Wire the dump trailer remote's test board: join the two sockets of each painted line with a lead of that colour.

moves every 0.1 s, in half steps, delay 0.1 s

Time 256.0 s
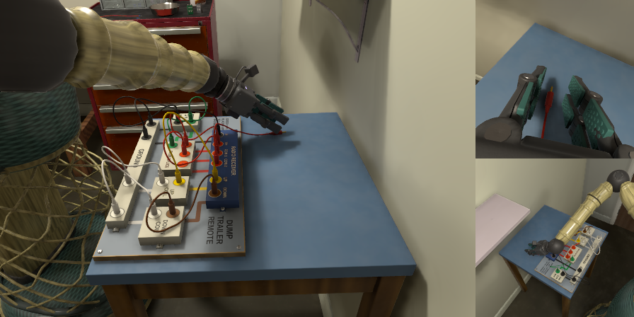C535 R518613454578561515518500402036e441526342

hold
hold
R500500502500500498489
R500504500
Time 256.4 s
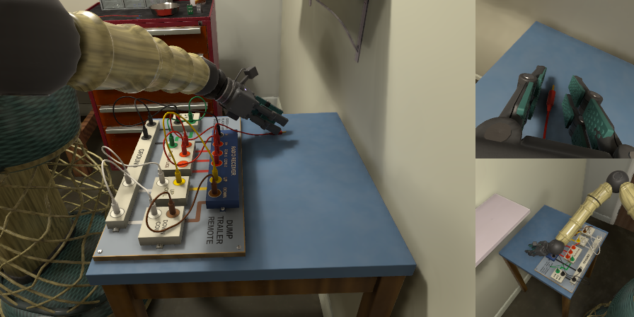C535 R518613454578561515518500402036e441526342

R502508499500498498500
R502510499501498496500
R500512500
R500512500
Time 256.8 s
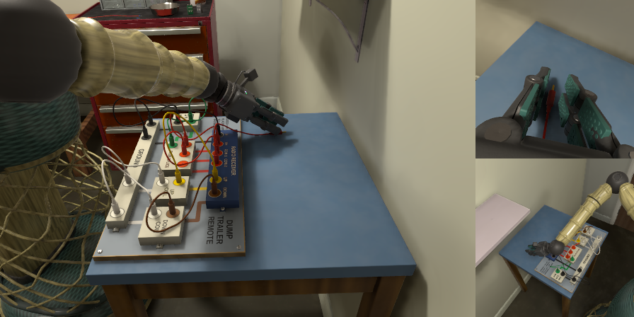C535 R518615454579559516519500402025e441529341

R500512500
R500512500
R500510500
R500500500
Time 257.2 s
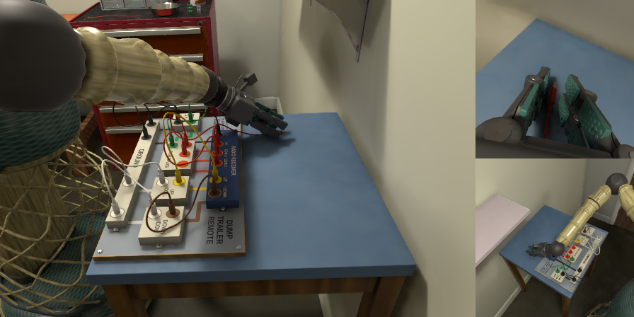C535 R518617454580558516519500402025e442531341

hold
hold
hold
hold
hold
